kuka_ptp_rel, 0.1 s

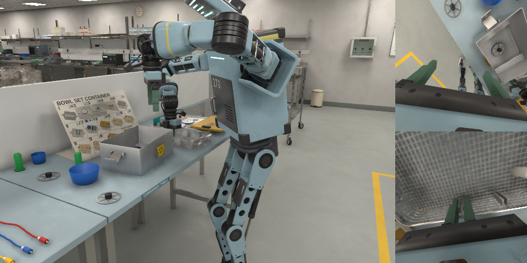R joints 92 45 -123 126 60 -63 -127, 288 -202 23, 1 0 -100, -60 80 0, 12. L joints 127 44 -111 107 108 -83 58, 432 218 304, 0 0 -100, 0 -100 0, 110. Torso joints 508. Base. Camera 577 1258 510, -28 -92 -28, -96 29 1

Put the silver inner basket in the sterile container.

R: PTP_REL {A1 0.81, A2 0.69, A3 0.10, A4 0.48, A5 0.77, A6 -0.21, A7 -0.66}
R: GRIP(0.0)
